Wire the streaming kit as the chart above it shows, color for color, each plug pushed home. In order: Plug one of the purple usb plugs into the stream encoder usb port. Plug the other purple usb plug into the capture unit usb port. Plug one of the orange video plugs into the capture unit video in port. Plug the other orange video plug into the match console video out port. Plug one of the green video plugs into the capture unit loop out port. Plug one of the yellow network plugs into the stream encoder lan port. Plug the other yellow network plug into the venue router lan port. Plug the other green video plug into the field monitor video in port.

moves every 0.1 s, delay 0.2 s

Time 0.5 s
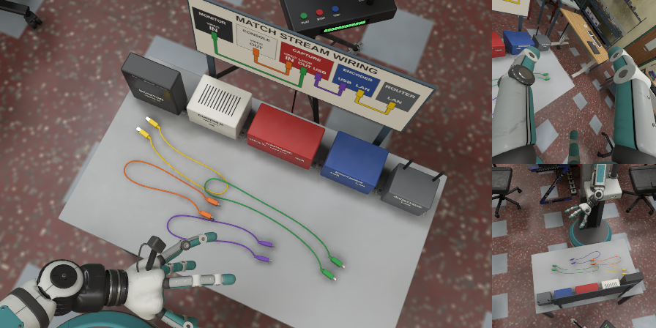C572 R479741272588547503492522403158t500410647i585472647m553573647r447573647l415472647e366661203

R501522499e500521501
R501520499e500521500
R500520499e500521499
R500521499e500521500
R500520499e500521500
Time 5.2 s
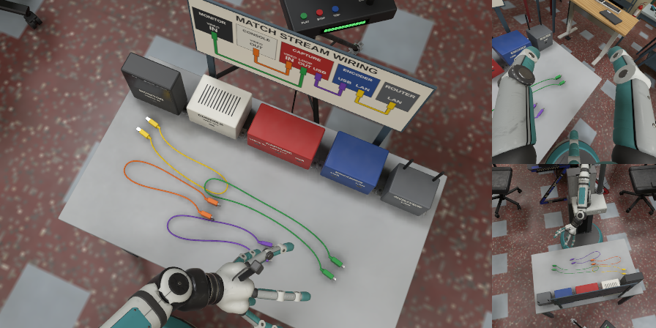C572 R510781277577563509465554423158t500410647i585472647m553573647r447573647l415472647e406689204

R487518513524516514500
R486518515525517515500
R485517516526519516500
R484516517527521517500
R484514519527523517500
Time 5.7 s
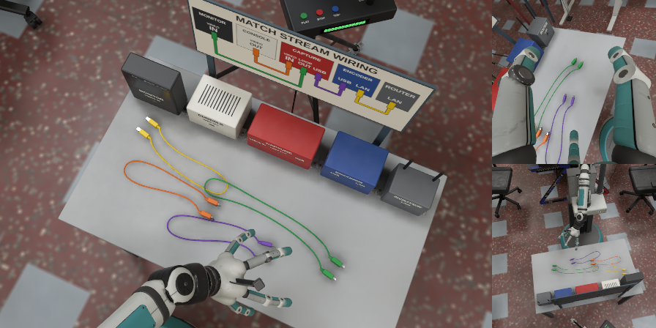C572 R502791285563576519432565467158t500410647i585472647m553573647r447573647l415472647e408689207

R485512521528524518500
R486510522529526519500
R488508522529528520500
R489506523529529521500
R491504523530530522500
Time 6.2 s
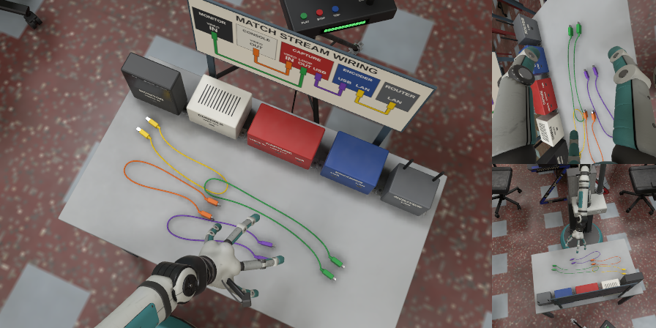C572 R494797297549580534414538534158t500410647i585472647m553573647r447573647l415472647e411689211

R493502523530532522500
R496499522530533522500
R499498521530534523500
R502497519530535524500
R505496517529536524500
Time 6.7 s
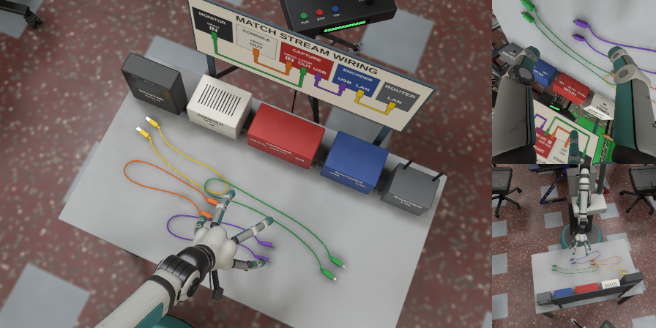C572 R491798310542575551449473582158t500410647i586472647m553573647r447573647l415472647e414689214

R508495514529536524500
R511495511529536523500
R513495507529537523500
R515496504529537523500
R517497500529537522500
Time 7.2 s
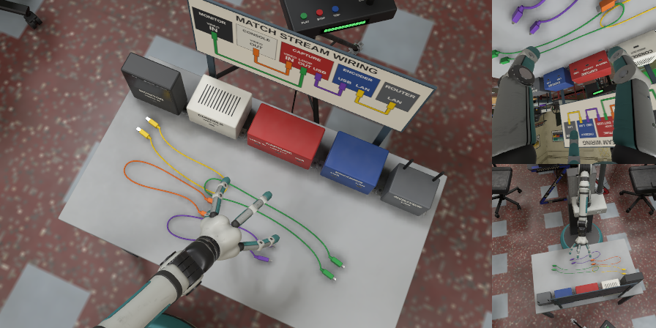C572 R496796317549565558526425561158t500410647i586472647m553573647r447573647l415472647e418690219

R518499496529537521500
R518500492528537520500
R518501489527537518500
R518503487527537517500
R517505485526536516500
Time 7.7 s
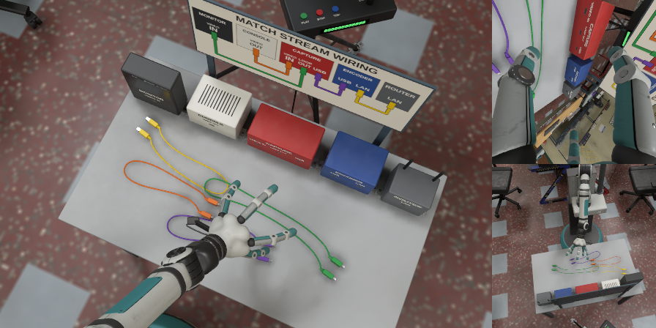C572 R506795315564557551572433484158t500410647i586472647m553573647r447573647l415472647e420691223

R515506483525535514500
R512507482524533512500
R508508486522531511500
R505509492519529509500
R501510497516527507500
